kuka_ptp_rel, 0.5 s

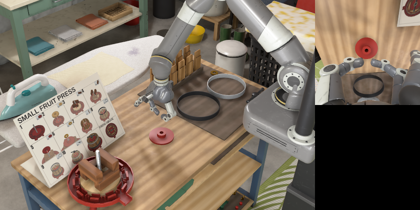R joints -12 43 8 111 -23 29 28, 543 165 123, 3 0 -100, 100 -5 3, 17, tips 0 -22 159, 30 118 162, 0 19 160, -30 120 161. Torso joints 930. Base. Camera -435 1197 1266, 55 -57 -61, -72 -69 0

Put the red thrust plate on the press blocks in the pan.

PTP_REL {A1 -1.05, A2 8.64, A3 -2.49, A4 -2.82, A5 0.88, A6 -6.83, A7 2.84}
GRIP(48.1)
SET_thumb({thumb_x 0.0, thumb_y -3.4, thumb_z -1.8})
SET_index({index_x 0.0, index_y 0.4, index_z -1.1})
SET_middle({middle_x 0.0, middle_y 2.8, middle_z -0.4})
SET_ring({ring_x 0.0, ring_y 0.4, ring_z -1.0})
